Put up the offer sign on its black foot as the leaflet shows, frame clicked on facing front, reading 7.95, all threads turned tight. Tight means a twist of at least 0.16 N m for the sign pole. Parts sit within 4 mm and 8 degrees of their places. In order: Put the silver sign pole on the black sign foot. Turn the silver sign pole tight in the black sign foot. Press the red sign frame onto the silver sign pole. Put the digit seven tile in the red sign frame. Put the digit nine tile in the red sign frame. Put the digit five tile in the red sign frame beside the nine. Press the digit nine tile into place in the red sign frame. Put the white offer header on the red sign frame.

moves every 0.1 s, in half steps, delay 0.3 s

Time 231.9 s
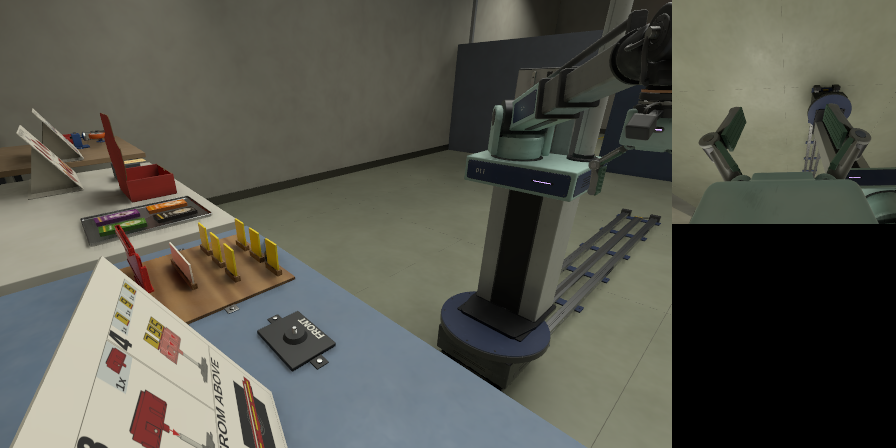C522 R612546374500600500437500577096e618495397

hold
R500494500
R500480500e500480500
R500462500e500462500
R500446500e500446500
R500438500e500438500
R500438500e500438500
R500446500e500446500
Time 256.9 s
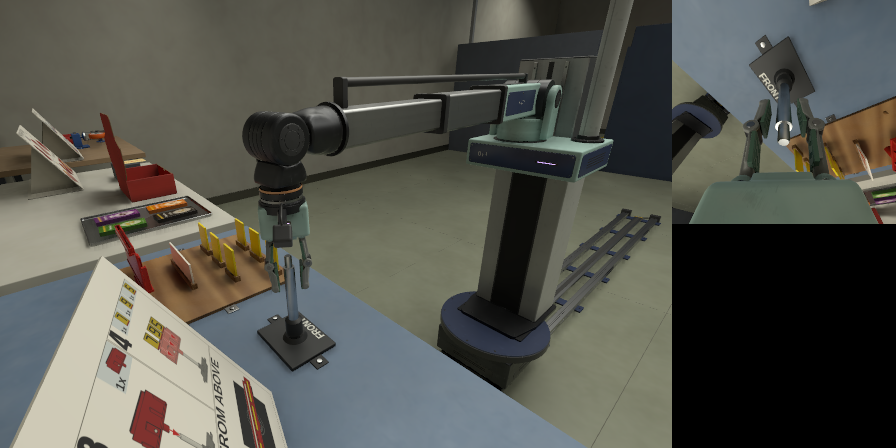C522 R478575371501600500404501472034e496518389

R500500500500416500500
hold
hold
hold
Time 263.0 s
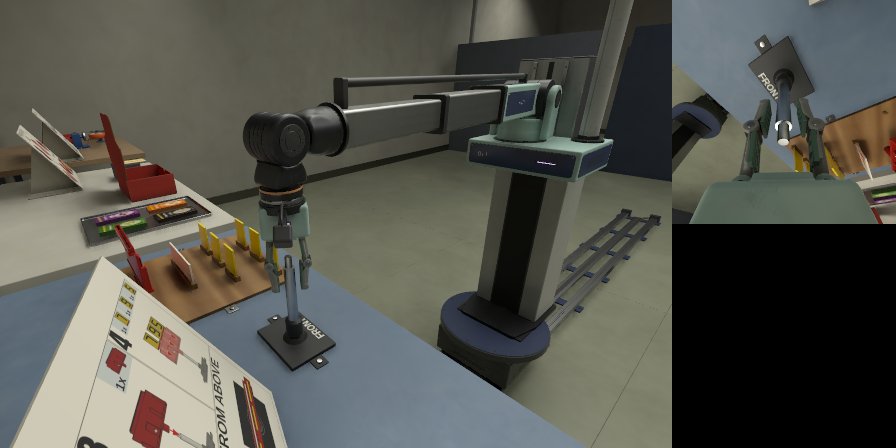C522 R478575371500600500404500471034e496518389

hold
R500500500500476500500
hold
hold
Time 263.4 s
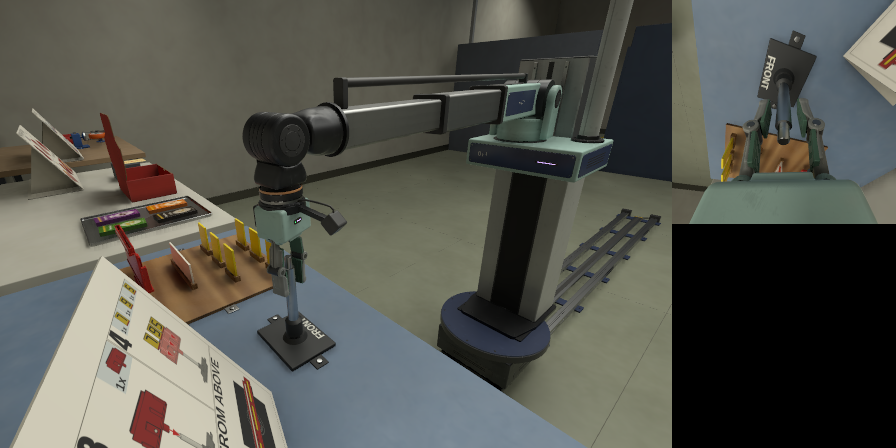C522 R478575371500600500456500410034e496518389

R501500498500508500500
R500502500500550500500
R500502500500598500500
R500502500500636500500
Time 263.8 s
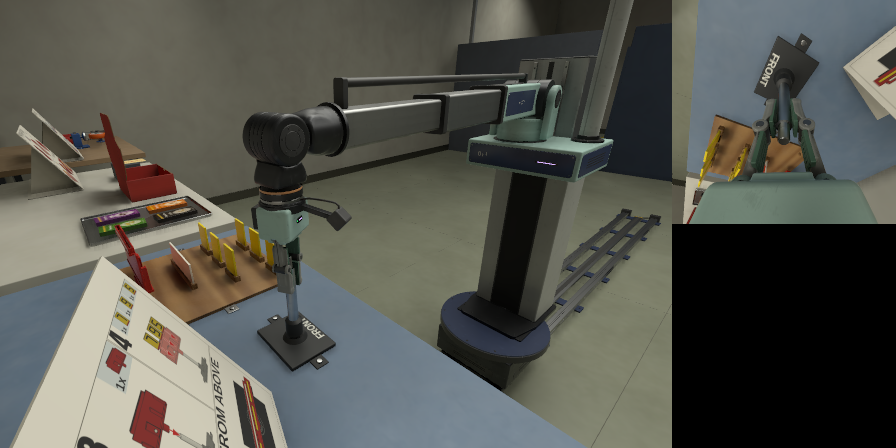C522 R478575371500600500466500406017e496518389

R500502500500652500500
R501502498500658500500
R501502498500660500500
R501502498500660500500
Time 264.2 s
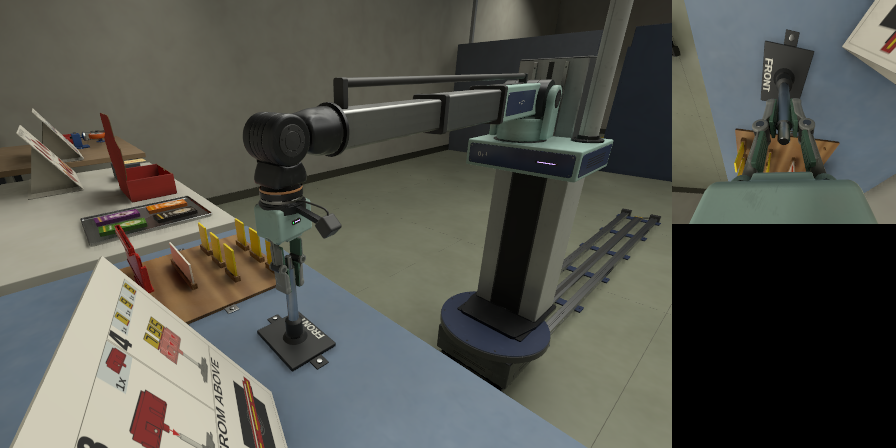C522 R478575371500600500431500428017e496518389

R501502498500660500500
R498502499500658500500
R498502499500660500500
R498502499500660500500
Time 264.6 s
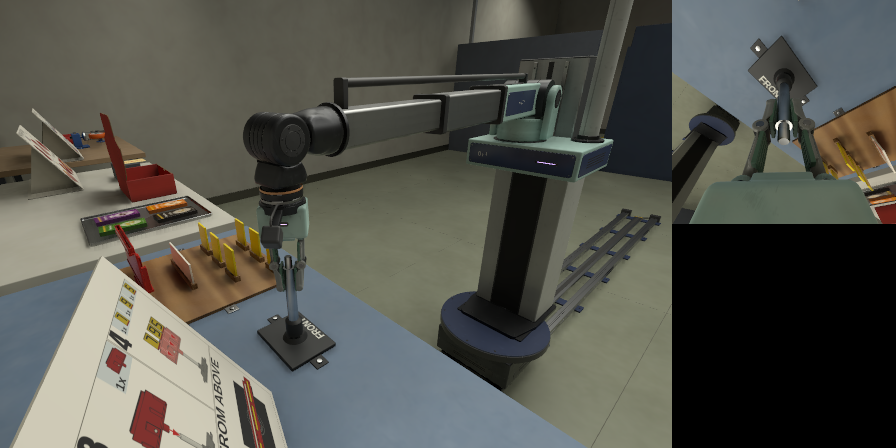C522 R478575371500600500400500509017e496518389

R498502499500660500500
R499502498500660500500
R498502499500660500500
R498502499500660500500
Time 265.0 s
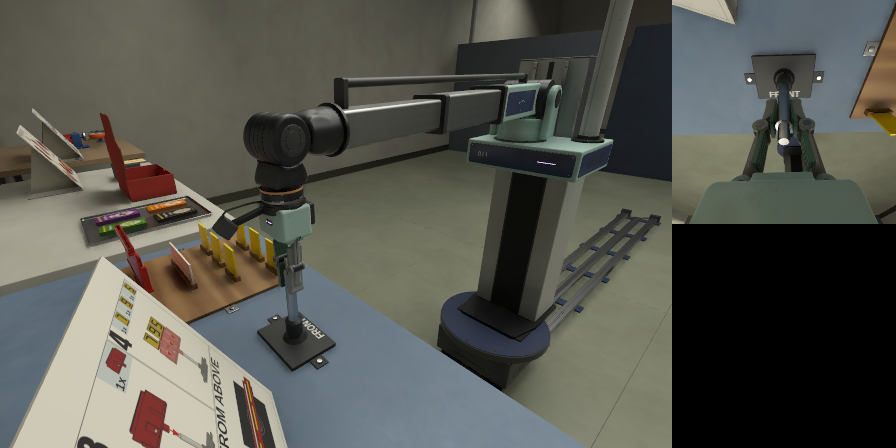C522 R479575371500600500445500583017e496518389

R498502499500658500500
R498502499500658500500
R498502499500660500500
R500502500500660500500
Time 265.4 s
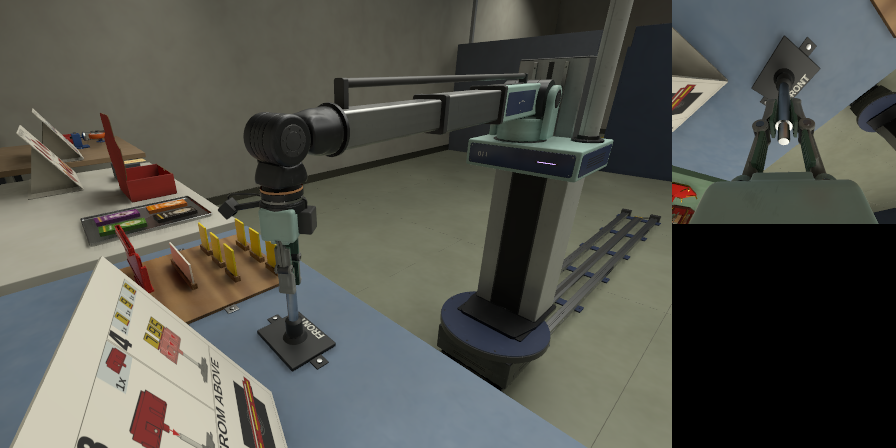C522 R479575371500600500531500595017e496519389

R500502500500660500500
R500502500500660500500
R500502500500652500500
R500502500500610500500
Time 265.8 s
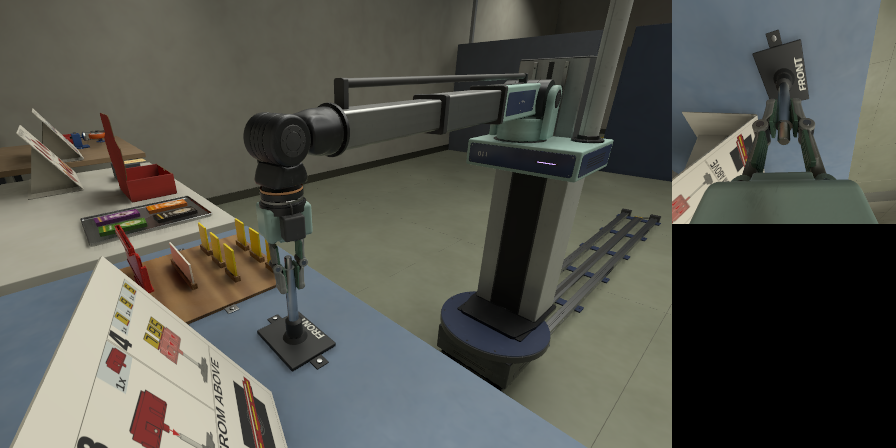C522 R478575371500600500594500535017e496519389

R500502500500562500500
hold
hold
hold
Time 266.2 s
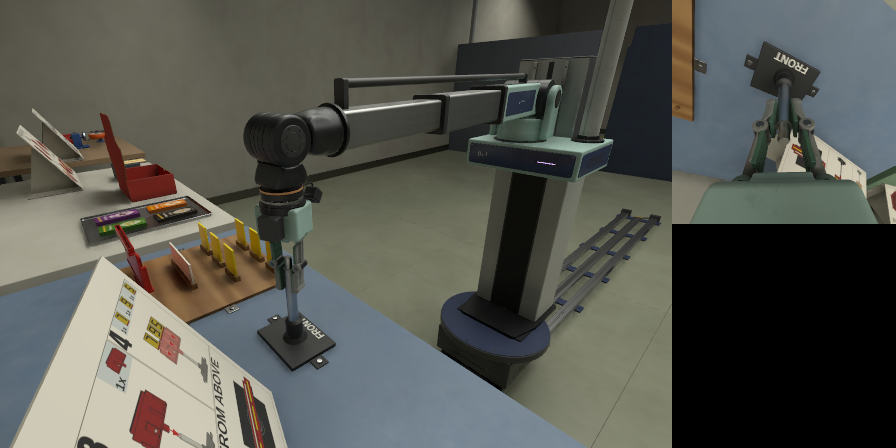C522 R478575371500600500592500461017e496519389

hold
R500500500500500500517
hold
hold
hold
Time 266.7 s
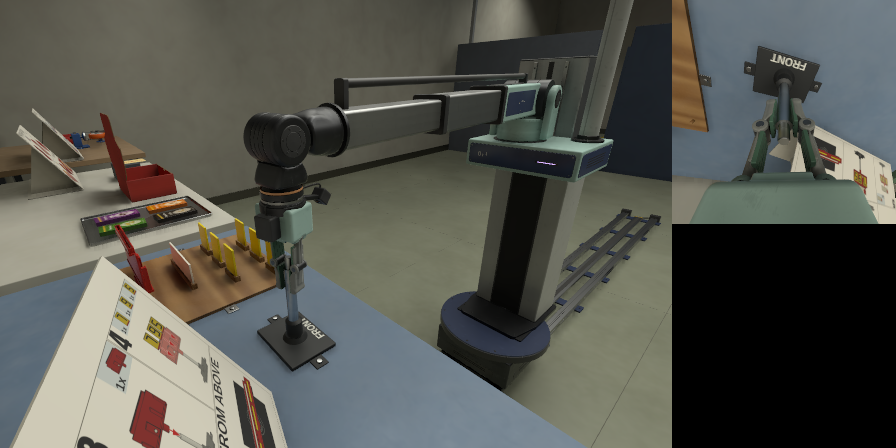C522 R478575371500600500584500445017e496519389

hold
hold
R500500500500472500500
R500500500500426500500
R500500500500382500500
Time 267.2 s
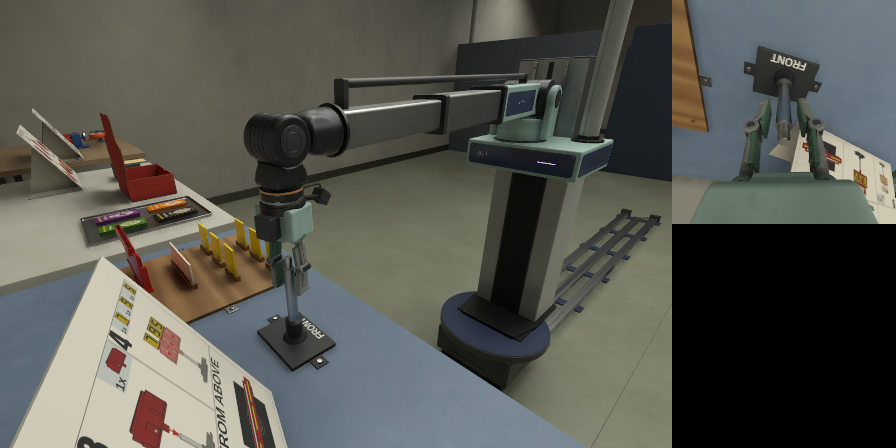C522 R478575371500600500584500445034e496519389

R500500500500356500500
R500500500500346500500
R500500500500342500500
R500500500500342500500
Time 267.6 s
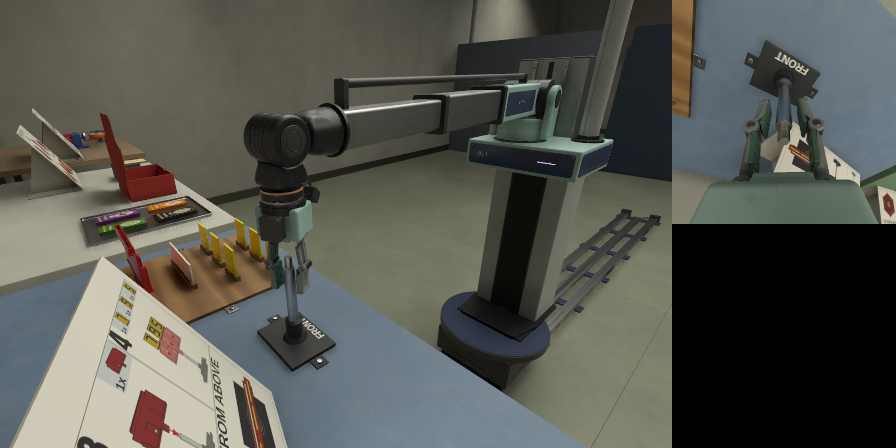C522 R478575371500600500597500474034e496519389

R500500500500342500500
R500500500500342500500
R500500500500342500500
R500500500500340500500
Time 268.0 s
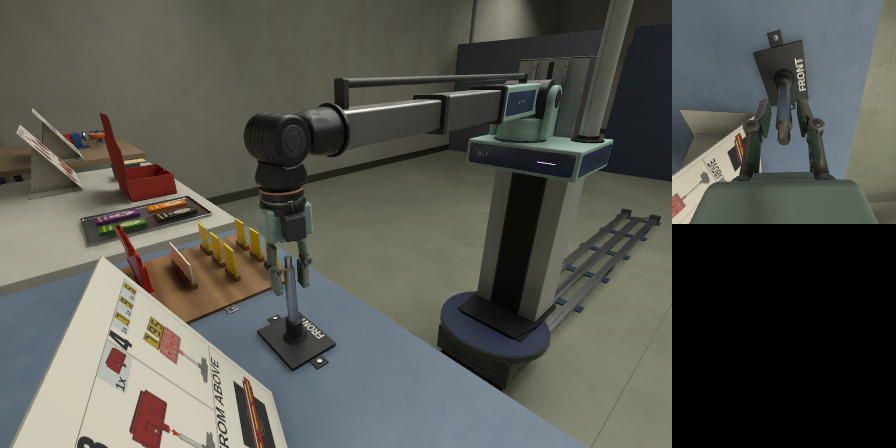C522 R478575371500600500582500558034e496519389

R500500500500340500500
R500500500502342501500
R500500500502342501500
R500502500500342500500
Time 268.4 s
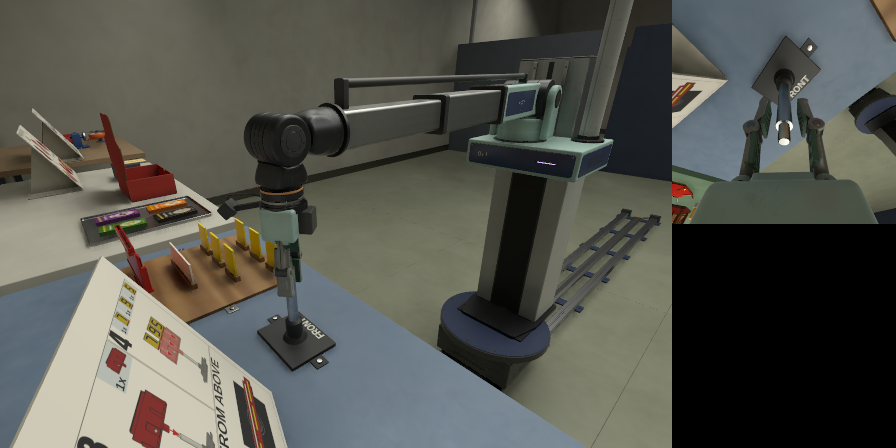C522 R478575371500600500507500600034e496519389

R500502500500342500500
R500500500500342500500
R500500500500342500500
R500500500500342500500
